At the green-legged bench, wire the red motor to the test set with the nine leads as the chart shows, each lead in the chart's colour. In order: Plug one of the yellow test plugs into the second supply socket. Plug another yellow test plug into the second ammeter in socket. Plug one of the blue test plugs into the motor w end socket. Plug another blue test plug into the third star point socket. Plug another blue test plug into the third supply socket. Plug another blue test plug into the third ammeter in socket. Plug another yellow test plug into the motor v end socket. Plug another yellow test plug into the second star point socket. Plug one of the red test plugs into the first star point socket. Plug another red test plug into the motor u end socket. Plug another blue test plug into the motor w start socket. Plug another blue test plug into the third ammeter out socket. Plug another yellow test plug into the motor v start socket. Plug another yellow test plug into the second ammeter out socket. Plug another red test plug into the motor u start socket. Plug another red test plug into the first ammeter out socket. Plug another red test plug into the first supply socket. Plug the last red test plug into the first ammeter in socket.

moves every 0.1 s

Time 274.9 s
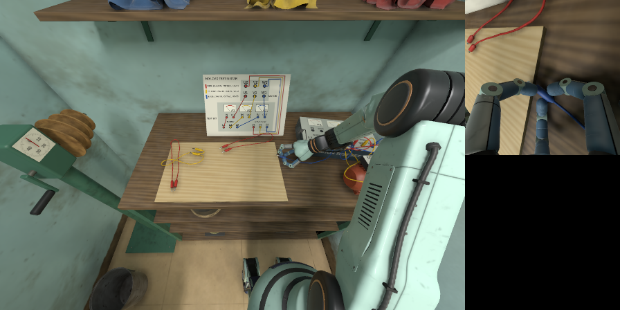C553 R562649360442578523572562470019t500483633i515508633m485508632e575532296

Ri495498500
R499502500501501501500t500505500i495498500m505498500
Rt500504500i495497500m501500500
Rt500504500i500500499m500500499
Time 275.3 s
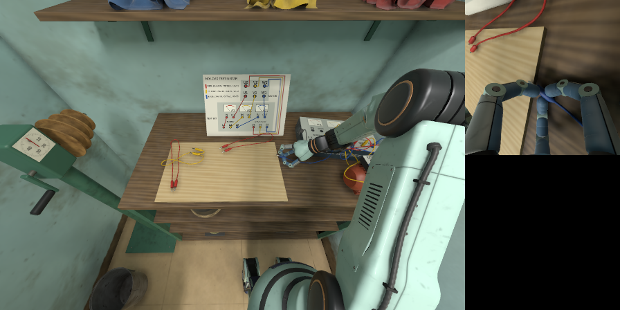C553 R562649360442577525572563471011t500487633i511506634m487507634e576532296

Rt500505500i500500499
hold
Rt500505500
hold
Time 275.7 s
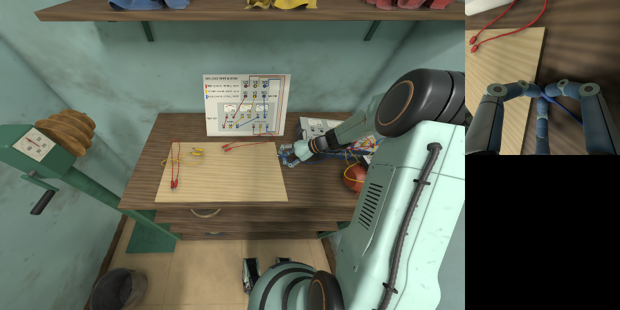C553 R561649360441577525571564471011t500488633i512507633m487507633e576532296

Rt500505500
R500503501
R500501501t500505499
R500497500t500506499
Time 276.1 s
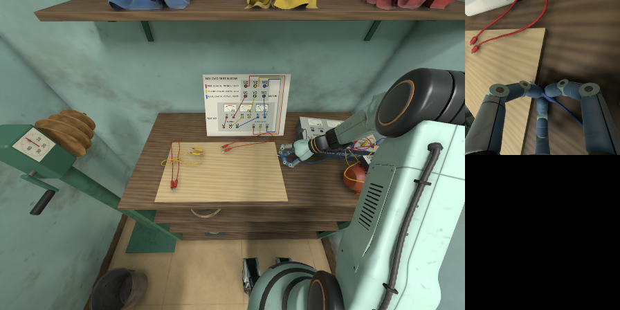C553 R561648360441577524571563470009t500491633i512506633m486507633e576532296

R500489500t500504499
R500481500t500501498i496498497m504498497
R500478500t500503497i492496495m508496495
R500480500t500505496i491495494m509495494
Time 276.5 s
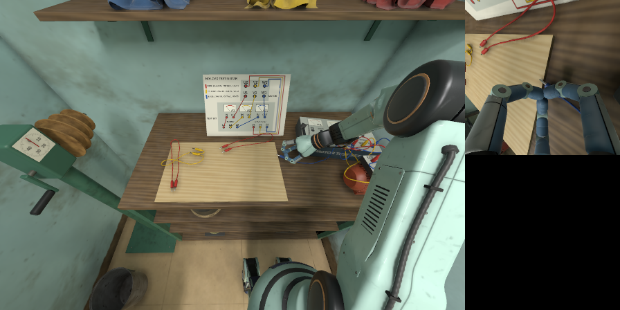C553 R561640360442577525572563470000t500495631i508505630m491505630e574528292

R500488500t500501502i498499502m502499502
Rt500501502i498499502m501499503
Ri497498501m502499502
Ri496497499m504498500
R501500499500502500500t500493499i503501499m497501499
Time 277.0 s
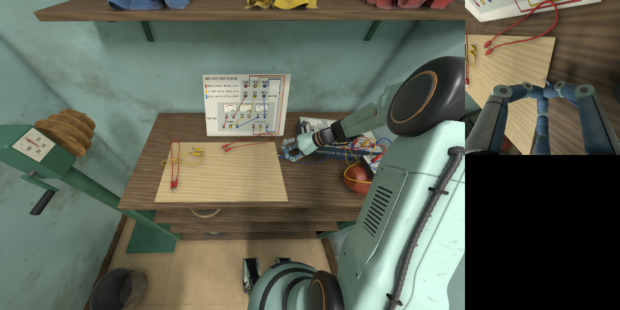C553 R561638360442577525572563470000t500494634i507505634m492505633e573526291

R507500495499511500500t500488500i508504499m493504499
R512501490499520499500
R515506488500525498500t500494499
R514511488500524498500
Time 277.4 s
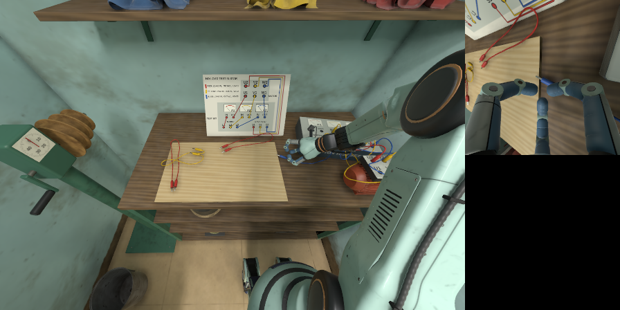C553 R566639357451578538562562453018t500483633i514508633m486508632e573522286

R509508492499515499500t500500499
hold
hold
hold
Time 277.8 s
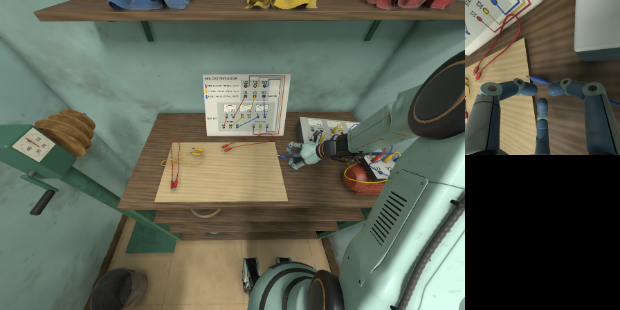C553 R569642355457579543556561444019t500483632i515509633m485509632e572521284

R500497498500503500500
R500495497501505500500
R499500498501506501500
R499505500501507501500
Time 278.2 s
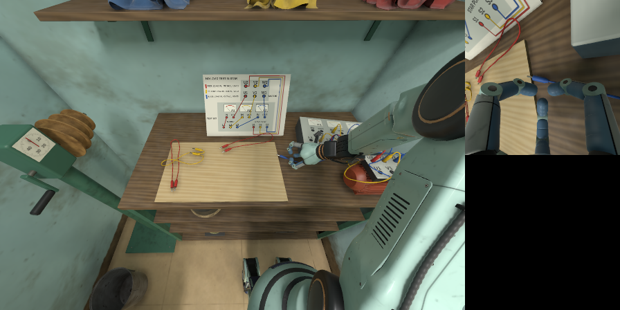C553 R569640355459579546553562442019t500483632i515509633m485509632e572519283

R500505501501505500500
hold
hold
hold
